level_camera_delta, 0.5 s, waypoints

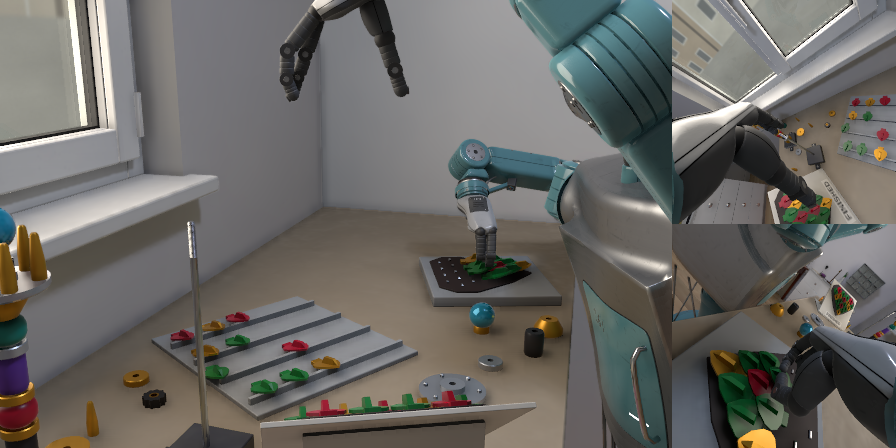R 280 422 1249, 6 100 -8, -9 -7 -99, 0, tips 17 36 106, 20 52 108, 6 44 63. L 11 49 761, 0 100 0, 100 0 6, 96, tips 15 12 123, 21 -106 124, 4 -106 125. Base. Camera 464, 0 26 97, 100 1 0

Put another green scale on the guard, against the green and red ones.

R500505501t502506497i500494497m500501500 L500500500 B500500500
